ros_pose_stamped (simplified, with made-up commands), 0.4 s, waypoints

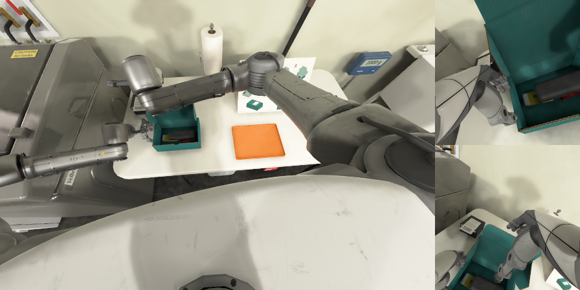R 608 137 1069, 14 16 -98, 98 -13 12, 104, tips 9 -10 133, 25 111 135, 7 113 135, -11 113 132. L 574 241 837, -3 -20 -98, -100 -1 4, 59, tips 12 -13 134, 25 -87 135, 7 -89 135, -11 -89 131. Base. Head -13 64. Camera 114 -12 1506, 43 -10 -90, -23 -97 0
right_pose: {position: {x: 0.6079, y: 0.1371, z: 1.0692}, orientation: {x: -0.745, y: -0.658, z: -0.107, w: 0.016}}
right_gripper: {position: 0.1037}
right_thumb: {thumb_x: 0.0088, thumb_y: -0.0098, thumb_z: 0.1330}
right_index: {index_x: 0.0248, index_y: 0.1105, index_z: 0.1355}
right_middle: {middle_x: 0.0066, middle_y: 0.1132, middle_z: 0.1351}
right_ring: {ring_x: -0.0114, ring_y: 0.1134, ring_z: 0.1317}
left_pose: {position: {x: 0.5741, y: 0.2409, z: 0.8370}, orientation: {x: 0.708, y: -0.698, z: 0.060, w: 0.086}}
left_gripper: {position: 0.0586}
left_thumb: {thumb_x: 0.0125, thumb_y: -0.0132, thumb_z: 0.1339}
left_index: {index_x: 0.0246, index_y: -0.0873, index_z: 0.1349}
left_middle: {middle_x: 0.0066, middle_y: -0.0887, middle_z: 0.1352}
left_ring: {ring_x: -0.0111, ring_y: -0.0886, ring_z: 0.1312}
base: {forward: 0.0000, left: 0.0000, turn_left: 0.000}
head: {pan: -0.227, tilt: 1.112}

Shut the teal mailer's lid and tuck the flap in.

right_pose: {position: {x: 0.6978, y: 0.1266, z: 1.0892}, orientation: {x: -0.744, y: -0.658, z: -0.113, w: 0.015}}
right_thumb: {thumb_x: 0.0090, thumb_y: -0.0099, thumb_z: 0.1330}
right_index: {index_x: 0.0248, index_y: 0.1116, index_z: 0.1347}
right_middle: {middle_x: 0.0066, middle_y: 0.1138, middle_z: 0.1347}
right_ring: {ring_x: -0.0113, ring_y: 0.1135, ring_z: 0.1317}
left_pose: {position: {x: 0.5724, y: 0.2405, z: 0.8304}, orientation: {x: 0.709, y: -0.698, z: 0.054, w: 0.090}}
left_gripper: {position: 0.0590}
left_thumb: {thumb_x: 0.0125, thumb_y: -0.0147, thumb_z: 0.1341}
left_index: {index_x: 0.0247, index_y: -0.0884, index_z: 0.1353}
left_middle: {middle_x: 0.0066, middle_y: -0.0894, middle_z: 0.1352}
left_ring: {ring_x: -0.0111, ring_y: -0.0887, ring_z: 0.1312}
base: {forward: 0.0002, left: -0.0001, turn_left: 0.000}
